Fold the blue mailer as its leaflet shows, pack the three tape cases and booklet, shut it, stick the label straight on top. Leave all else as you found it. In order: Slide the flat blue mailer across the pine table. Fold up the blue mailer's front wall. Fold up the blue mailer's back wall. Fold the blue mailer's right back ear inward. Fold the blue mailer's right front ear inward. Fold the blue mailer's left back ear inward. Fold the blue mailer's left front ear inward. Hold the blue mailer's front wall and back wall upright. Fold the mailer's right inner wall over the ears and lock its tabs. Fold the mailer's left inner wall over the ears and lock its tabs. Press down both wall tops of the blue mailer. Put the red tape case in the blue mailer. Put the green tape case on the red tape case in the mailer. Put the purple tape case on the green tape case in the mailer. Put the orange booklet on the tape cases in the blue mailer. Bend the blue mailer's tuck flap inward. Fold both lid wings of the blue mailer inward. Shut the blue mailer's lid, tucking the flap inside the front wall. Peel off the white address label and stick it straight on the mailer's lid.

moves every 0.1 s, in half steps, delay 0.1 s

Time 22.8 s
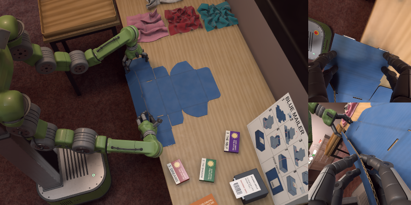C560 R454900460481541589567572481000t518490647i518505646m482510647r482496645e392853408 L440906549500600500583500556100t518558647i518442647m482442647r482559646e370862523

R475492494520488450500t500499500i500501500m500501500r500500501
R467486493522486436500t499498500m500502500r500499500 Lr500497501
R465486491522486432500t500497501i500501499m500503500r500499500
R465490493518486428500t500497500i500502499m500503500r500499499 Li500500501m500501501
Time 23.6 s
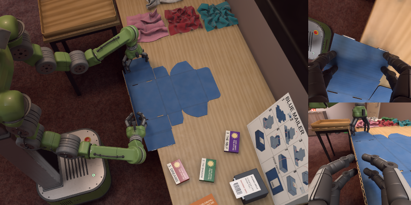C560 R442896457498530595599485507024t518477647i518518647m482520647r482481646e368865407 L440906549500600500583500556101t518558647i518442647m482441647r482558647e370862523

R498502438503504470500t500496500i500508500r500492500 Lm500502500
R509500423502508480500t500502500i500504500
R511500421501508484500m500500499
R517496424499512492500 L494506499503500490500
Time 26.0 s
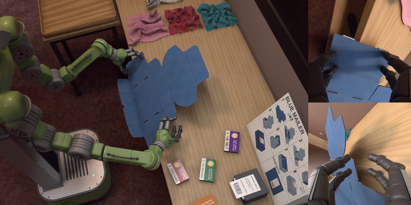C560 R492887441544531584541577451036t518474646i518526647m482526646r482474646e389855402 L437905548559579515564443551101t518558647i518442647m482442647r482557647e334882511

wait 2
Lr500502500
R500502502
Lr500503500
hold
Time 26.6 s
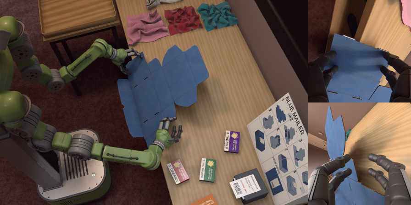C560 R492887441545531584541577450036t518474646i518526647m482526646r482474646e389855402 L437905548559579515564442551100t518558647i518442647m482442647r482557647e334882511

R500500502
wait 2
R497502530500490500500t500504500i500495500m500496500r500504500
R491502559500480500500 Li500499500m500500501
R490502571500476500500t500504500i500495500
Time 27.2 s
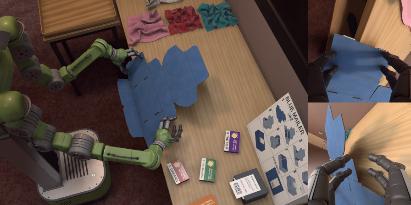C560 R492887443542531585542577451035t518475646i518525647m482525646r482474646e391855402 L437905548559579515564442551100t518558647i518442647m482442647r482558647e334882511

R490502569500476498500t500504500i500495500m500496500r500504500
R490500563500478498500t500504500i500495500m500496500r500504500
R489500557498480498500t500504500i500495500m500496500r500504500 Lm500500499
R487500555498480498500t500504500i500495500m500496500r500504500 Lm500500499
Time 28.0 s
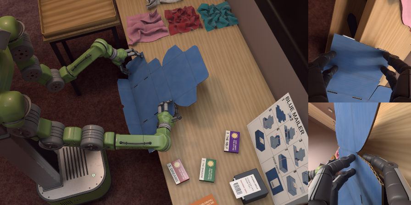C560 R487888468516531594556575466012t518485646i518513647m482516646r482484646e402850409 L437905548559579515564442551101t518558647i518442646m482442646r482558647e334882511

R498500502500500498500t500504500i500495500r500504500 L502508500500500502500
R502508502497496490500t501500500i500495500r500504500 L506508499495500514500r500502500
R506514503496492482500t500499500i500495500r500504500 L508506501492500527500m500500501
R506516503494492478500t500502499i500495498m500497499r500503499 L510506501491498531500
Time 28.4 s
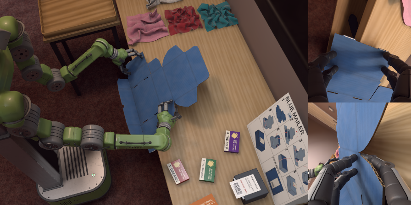C560 R487889468515531594561572466004t518488646i518509648m482519646r482487647e404850410 L437905548553583513568448552100t518558647i518443646m482442646r482560646e340880513

R504516502494492476500t500507497i500489494m500491497r500510496 L510508501491498533500r500500501
R500518502494490472500t500511496i500482491m500485495r500516493 L510508501489498535500
R498518502491488471500t500510496i500480490m500486495r500518492 L508510501489498535500
R496518502491486471500m500492497 L508510503491500535500r500499500
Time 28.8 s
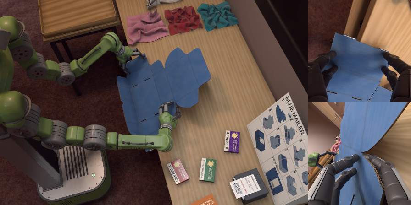C560 R488892468515532594575558469000t518495644i518510648m482509643r482486647e405851410 L439905548531595508578470555102t518558647i518441646m482441646r482559646e354874518

R494520503493486470500t500504498r500519491 L506510503491500537500
R492520501493486470500t500503499m500498499 L506510503489498537500i500501500
R490518501491486469500t500502499 L504510502491498533500m500502500r500499501
R482508498490478457500m500497498 L500508500494498521500r500498501
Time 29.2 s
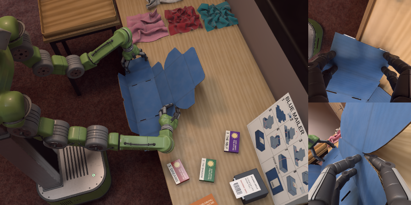C560 R488896468512533594586543474000t518497643i518511648m482506642r482486647e406852410 L440906549509600502583491556102t518558647i518441646m482441646r482559646e365867522

R472498497489470443500r500518492
R467494495488466437500m500496498 L496506500m500503501r500498501
R467494495490464437500r500515494 Li500502501
R470498497497466442500m500495498r500513494 Lr500497501
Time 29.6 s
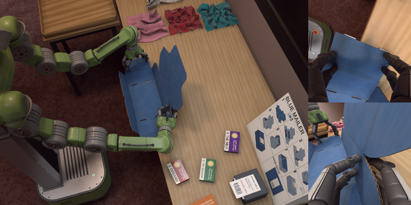C560 R483896467507536593600501493000t519498642i518511648m482507642r482490646e403856409 L440906549500600500583500556102t518558647i518441646m482441646r482559646e370863523

R470506497503470447500
R470510497505472449500
R470510499503474449500
R472514499495472448500 Lr500496501
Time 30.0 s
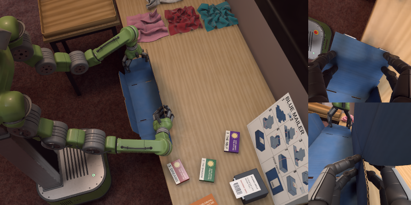C560 R478897465501533595594467510000t519497643i518510647m482506642r482490646e402858408 L440906549500600500583500556101t518558647i518441647m482442647r482559647e370863523

R474518500487470445500
R474522500483468445500 Li500502500
R476522500484470451500t500504498m500497498r500511495
R486514501489482469500t500506497r500509496 Lm500502500
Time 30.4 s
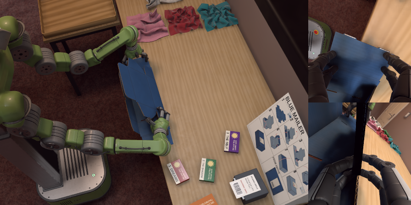C560 R472899464495539592569435531000t519494644i518508646m482506642r482491645e400860408 L440906549500600500583500556101t518558647i518441647m482442647r482559647e370863523

R494508503t500507497i500484493
R494508503498498498500 Lr500496500
Li500502501
R496506502498502504500t500505498i500487495m500498499r500508497
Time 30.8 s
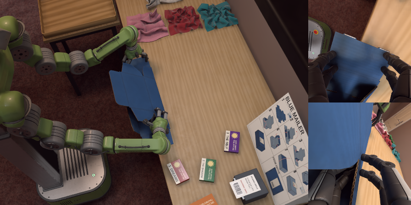C560 R471901464493543590557428539000t519494644i518509646m482506642r482490645e399861409 L440906549500600500583500556101t518558647i518442646m482442646r482559647e370863523

R505498506504514524500t500501499i500495498m500499499r500503499 Lr500496501
R515490507508528545500t500499500i500501500m500501500r500499500 Li500503501
R523484508509534557500t500499500r500498500
R525484510507534560500t500499500i500502500m500501500r500497500
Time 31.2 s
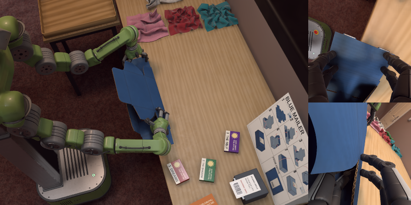C560 R473899464495538592573438530000t519493644i518509646m482507642r482491646e400860408 L440906549500600500583500556101t518558647i518442647m482443647r482558646e370863523

R527486510501534560500t500498500i500502500m500502500r500497500
R529490509500534562500t500493500i500508500m500507501r500494500
R529492509500536562500t500486502i500515500m500517503r500488501
R528496503499536558500t500481502i500521500m500522504r500483501
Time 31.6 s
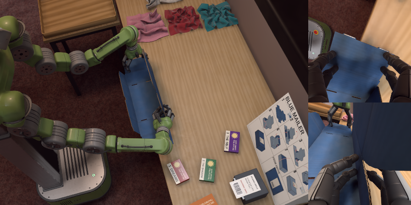C560 R480897467503535594598483503011t519488644i518515646m482512643r482486645e403856409 L440906549500600500583500556102t518558647i518441647m482443647r482557647e370863523

R526498478502534540500t500479502i500520500m500524503r500481501 Li500504500
R522502450502530522500i500513500m500518501r500486500
R521502438503530512500i500506500m500510500
R520500436503530508500m500502500 L497502494500498502500m500501501r500497501
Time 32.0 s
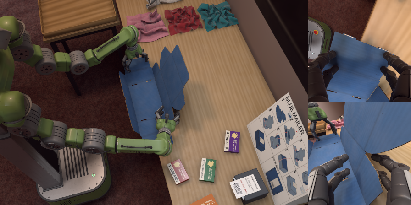C560 R486897460516536592597510479053t519466647i518535646m482537646r482466647e400857406 L440906549500600500583500556100t518558647i518442646m482443647r482558647e370863523

R518498430502530502500m500498500 L503482484500486500500m500500501
R516496428502530500500 L509462469502470498500i500500501m500499500
R511494443510526517500 L517466448502450496500i500498500r500501500
R509490465522522538500 L524486434499434494500
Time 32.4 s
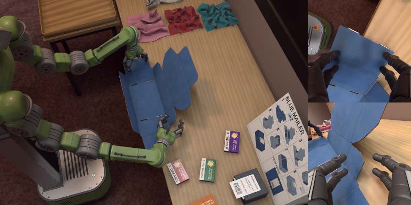C560 R490897446533535588591513461055t519465647i518536646m482537646r482464646e394860402 L442902546501600500576499565098t518558647i518445647m482443647r482555648e370861522

R507490489529518552500 L528498427497428494500r500503499
R504488504531514557500 L530502427497426494500i500499500
R501488510531514559500 L530502427497426492500
R501486508529512556500 L528500427497428492500
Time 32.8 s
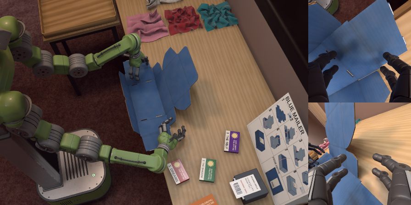C560 R492894443533530589573551455055t519465647i518536646m482536646r482464646e397857400 L448901530505600501533497594100t518558647i518443647m482442647r482557647e372859515

R499490506517506533500 L526502429495430492500
R496496502505502512500 L528504431495436492500
L527510441495462494500
L524516454498488496500
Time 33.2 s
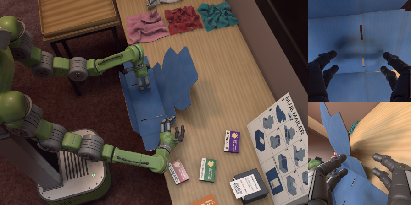C560 R492893444531526591554575460055t519465647i518536646m482536646r482464646e400854400 L455902513509600503477499597100t518558647i518442647m482442647r482558647e375857507

L514522475
L505522491
L498512498
hold
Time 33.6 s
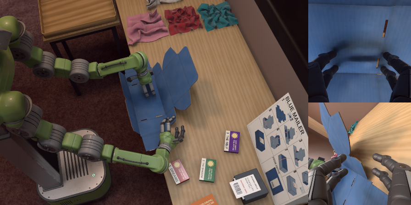C560 R493893444531526591554574460055t519465647i518536646m482536646r482464646e400854400 L458906508510599502475500597100t518558647i518442647m482442647r482558647e376857506

L496508502
Lt501500500i500499500
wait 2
R498496502
hold
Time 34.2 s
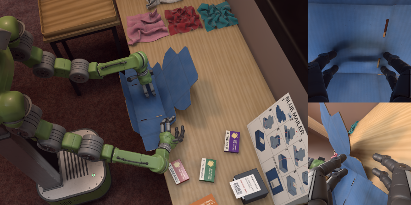C560 R492893444531526591554574460055t519465647i518536646m482536646r482464646e400854400 L458906508510599502476501597100t518558646i518442646m482442647r482558647e376857506

hold
Lt500499500
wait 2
R496508526 Li500499501
R497516553500502500500 L496508500
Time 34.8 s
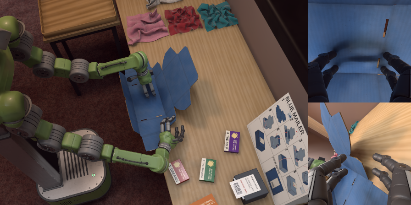C560 R492893444531526591554574460055t519465647i518536646m482536646r482464646e400854400 L458906508510599502476501597100t518558646i518442646m482442647r482558647e376857506

R495518561
R491514553502502500500
R478500526507506505500 Li500498500
R466484497513510511500 Lt501500501
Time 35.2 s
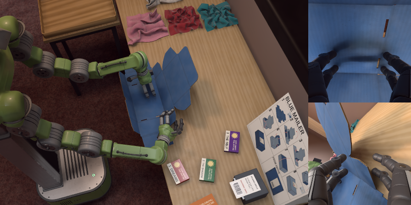C560 R491896456532525591553575460055t519465647i518536646m482536646r482464646e398856405 L458906508510599501476501597100t518558646i518442647m482442647r482558647e376857506

R459476486516514517500
R457472492518516520500
R456468506516520523500m500499500
R457468518512524521500 Lt500499500
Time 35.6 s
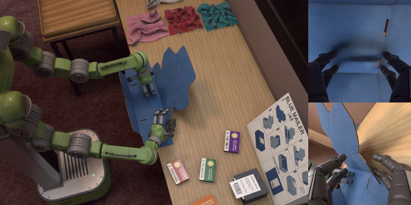C560 R483891454540520589537585464055t519465647i518536646m482538646r482464646e385861406 L459906508510599502476501597100t519558647i518442647m482442647r482558647e376857506

R461472532505524516500m500497500
R464478541499522510500
R468490545495516507500m500496500
R472502545493512507500m500496500 Li500498500
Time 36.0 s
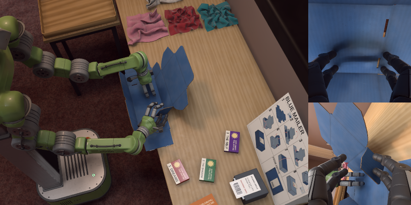C560 R474886462553525581520589459055t519465647i518536646m482537647r482464646e364862410 L458906508510599502476501597101t519558647i518442647m482442647r482558647e376857506

R476512546489508507500m500496500
R476516548486504505500
R478520548488504505500
R482518550488504503500
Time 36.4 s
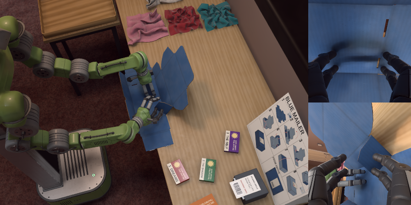C560 R470889472556534575514586451055t519465647i518536646m482534647r482464646e359860412 L458906508510599502476501597101t519558647i518442647m482442647r482558647e376857506

R489516551486502501500
R496514543488498499500m500501500
R504498500499492506500
R508476453511484513500m500502500
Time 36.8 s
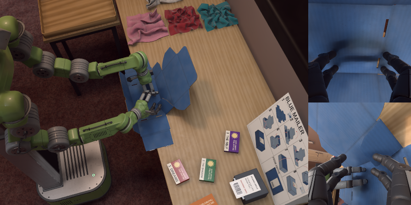C560 R469892479554540574513583445056t519465647i518536646m482534647r482464646e360859414 L458906508510599502476501597101t519558647i518442647m482442647r482558647e376857506

R505464423518478516500m500502500
R500464414518474518500
R490464407518468520500
R479466399516464519500 Li500499500
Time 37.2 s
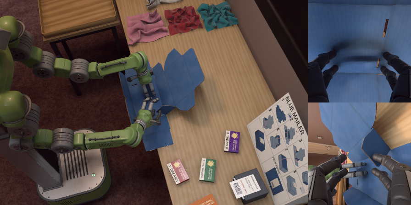C560 R468885464537537585510590457056t519465647i518536646m482535647r482464646e366857411 L458906508510599502476501597101t519558647i518442647m482442647r482558647e376857506

R465476401514468517500
R450490408511472515500
R434506416511480511500 Lt499500500
R425518424511486507500
